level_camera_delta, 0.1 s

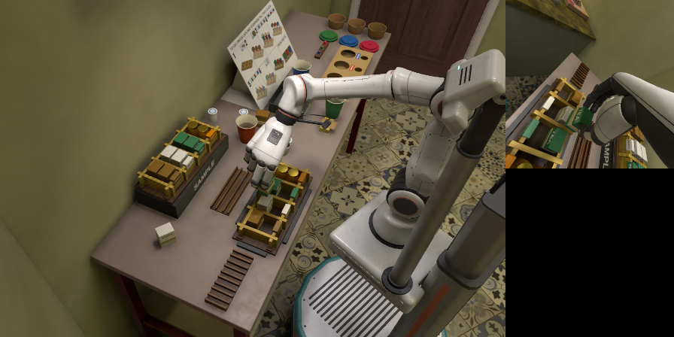R 55 1024 879, -17 98 8, -47 -1 -88, 40, tips 22 35 177, 34 97 178, 9 96 178, -14 57 92, -30 56 83. Base. Camera 1188, 1 75 67, 100 -1 0

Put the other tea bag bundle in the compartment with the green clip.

R547499518500496498496t500503499i500499499m500499499r500500499l500500500 B500500500
